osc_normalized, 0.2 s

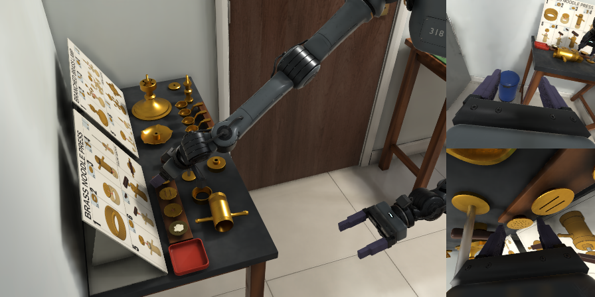R 639 -589 835, 12 -63 -77, 98 20 0, 66. L 528 -21 862, 82 -51 -26, -53 -85 0, 80. Base. Camera 1259 180 1750, -58 -49 -64, -63 77 -2

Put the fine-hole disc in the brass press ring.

[0.000, 0.000, 0.000, 0.000, 0.000, 0.000, -0.30, 0.000, 0.000, 0.000, 0.000, 0.000, 0.000, -0.70, 0.000, 0.000, 0.000]
